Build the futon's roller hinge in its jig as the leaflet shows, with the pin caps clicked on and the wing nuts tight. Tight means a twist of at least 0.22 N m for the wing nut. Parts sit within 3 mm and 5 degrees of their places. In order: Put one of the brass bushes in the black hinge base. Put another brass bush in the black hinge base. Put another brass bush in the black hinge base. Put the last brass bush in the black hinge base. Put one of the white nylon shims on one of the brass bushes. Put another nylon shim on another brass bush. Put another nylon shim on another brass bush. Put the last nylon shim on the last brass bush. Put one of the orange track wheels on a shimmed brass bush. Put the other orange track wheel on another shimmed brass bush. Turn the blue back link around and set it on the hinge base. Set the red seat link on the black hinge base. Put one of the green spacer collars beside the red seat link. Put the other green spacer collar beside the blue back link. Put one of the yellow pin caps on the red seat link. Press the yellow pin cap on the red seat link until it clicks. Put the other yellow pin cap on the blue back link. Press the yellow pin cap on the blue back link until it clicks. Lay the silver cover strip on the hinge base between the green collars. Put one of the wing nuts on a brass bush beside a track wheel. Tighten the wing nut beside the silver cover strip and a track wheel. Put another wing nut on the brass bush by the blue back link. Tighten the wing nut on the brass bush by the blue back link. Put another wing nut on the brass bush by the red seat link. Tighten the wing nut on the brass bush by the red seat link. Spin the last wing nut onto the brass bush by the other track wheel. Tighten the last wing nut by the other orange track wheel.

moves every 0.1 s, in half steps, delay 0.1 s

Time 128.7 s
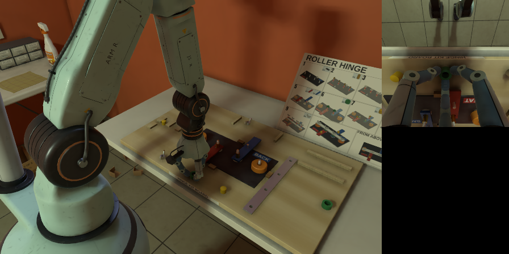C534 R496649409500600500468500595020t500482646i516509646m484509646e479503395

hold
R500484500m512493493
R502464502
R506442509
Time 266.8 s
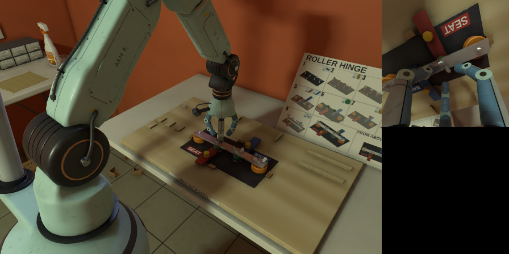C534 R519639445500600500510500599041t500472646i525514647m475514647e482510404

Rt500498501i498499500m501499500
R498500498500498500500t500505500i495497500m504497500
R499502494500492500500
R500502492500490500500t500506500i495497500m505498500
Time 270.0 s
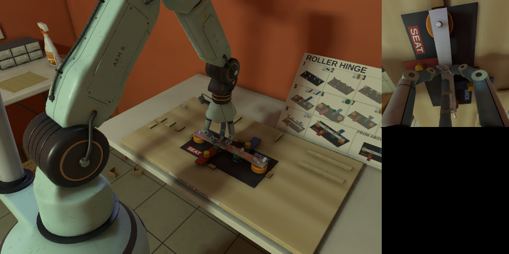C534 R518640439500600500599500516026t500480647i520510647m482511646e482508401

R497500504500540500500i497500500
R497500504500538498500
R497500504500534498500i495500499
R499500506500524500500t500497500i493500498
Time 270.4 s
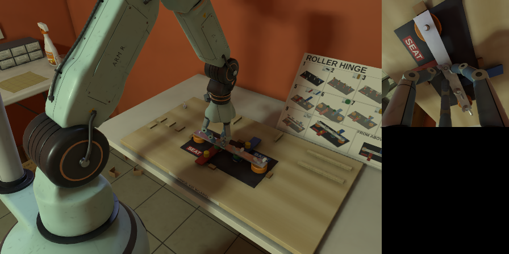C534 R517640439500600500599500488027t500481647i522510648m482511646e482508401

R499500506500516500500
R499500506500514500500i491501498
R499500506500514500500t500496501
R499500506500514500500i490501497
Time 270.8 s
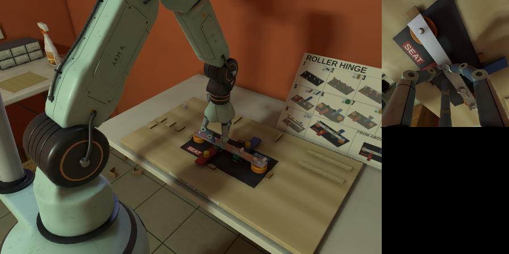C534 R517640439500600500597500475027t500481646i522510648m482511646e481508401

R501500506500514500500i489501497
R501500506500516500500t500495502i488501497
R499500506500516500500i488501497
R500500502500494500500t500495502i487501497
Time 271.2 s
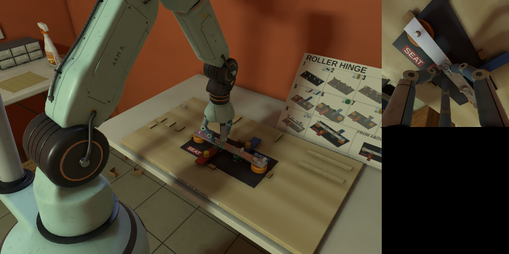C534 R517640439500600500594500465027t500481646i522510648m482511646e481508401

Ri486501496
Ri486501496
hold
Ri486501495
R502502500500488500500t500493501i487502495m499500500
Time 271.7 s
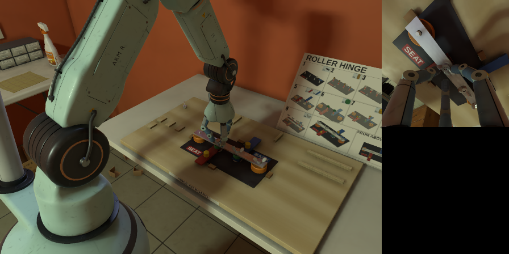C534 R517640439500600500596500471026t500480647i520510647m482511646e481508401

R504502501500464500500
R504500501500460500500t500493501
R502496498500478500500
R500486498i493500497
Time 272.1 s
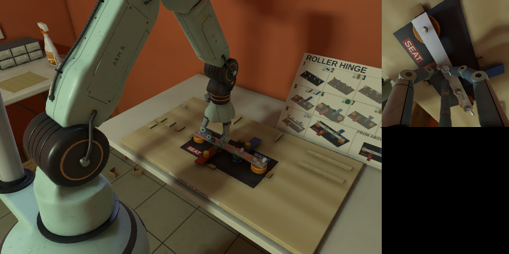C534 R517640439500600500600500492029t500474647i515512646m481511646e482508401

R500474498t500504499
R493468513500496500500t500505499i495499498
R481472541500488500500i499499499
R474480568498472500500i506499502
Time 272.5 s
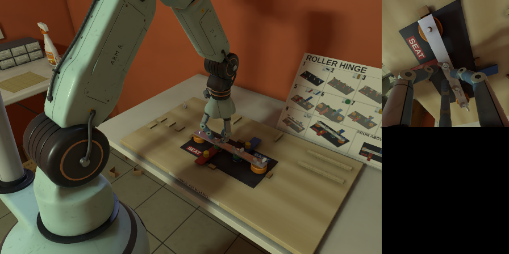C534 R517635440500600500600500494026t500476647i510512644m481511646e480506400

R468488585498450500500i508499503
R465494589500432500500i507499503
R464498586502420502500
R463498588502414502500
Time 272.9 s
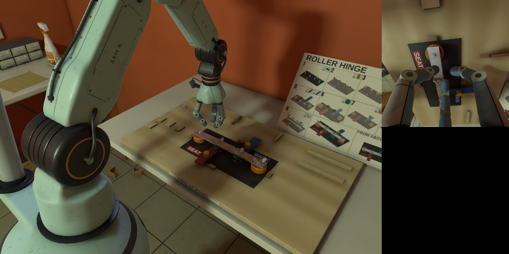C534 R510632457500600499596500528027t500478647i517511646m481511646e476508407

R463500588500414500500i501500500
R463500590500412500500
R465500589502412500500
R466502587502412500500
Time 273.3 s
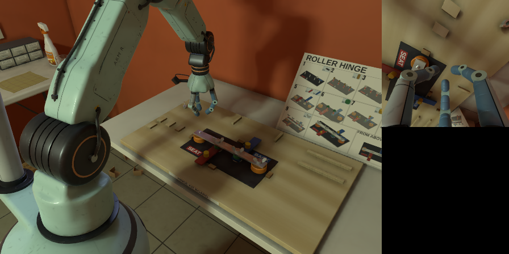C534 R502632476500600499559501581028t500478647i518511647m481511646e473515416

R463502588500412500500
R463504588500414502500
R463508588502412502500
R466516583502416500500
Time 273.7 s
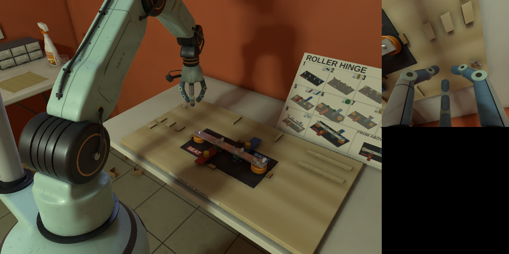C534 R494632495500600499497501600028t500478647i519511647m481511646e469524426

R470522575502424500500
R475528560502442500500
R483536541502460500500
R491534523502480500500
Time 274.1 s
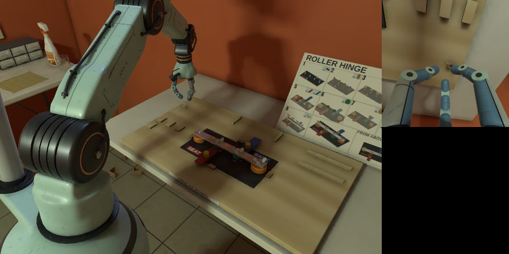C534 R488637511500600499445500584028t500478647i519511647m481511646e466538436

R496526507
R500516502
R500506500500500500500
hold
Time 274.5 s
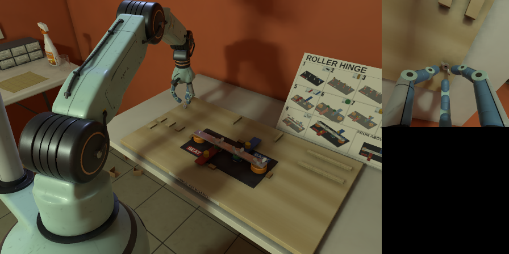C534 R486643514500600500438500578028t500478647i519511647m481511646e466544438

hold
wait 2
R500518500
R500532500
R500534500
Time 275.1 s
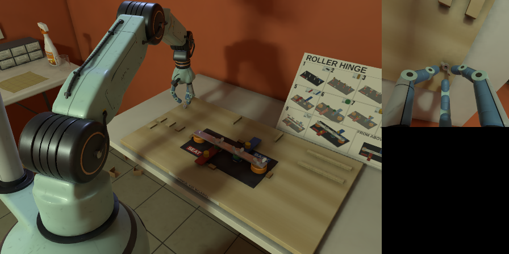C534 R486644514500600500438500578028t500478647i519511647m481511646e466544439

R500526500
R500514500
R500506498
hold
